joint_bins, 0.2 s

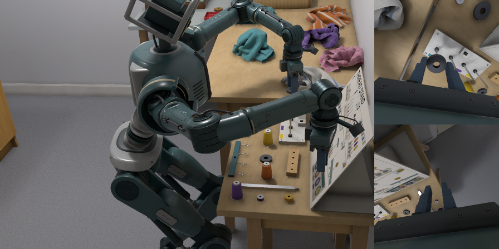R joints 122 62 -112 82 -76 99 -142, 478 -419 203, 1 0 -100, -33 -94 -1, 22. L joints 108 42 -105 103 103 -85 69, 454 176 121, 0 0 -100, 18 -98 0, 41. Torso joints 244. Base. Camera 290 -1539 1021, -12 85 -52, 99 8 -9

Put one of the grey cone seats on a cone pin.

128 128 128 128 128 128 128 51 124 128 124 129 124 134 128 81 128 128 128 128
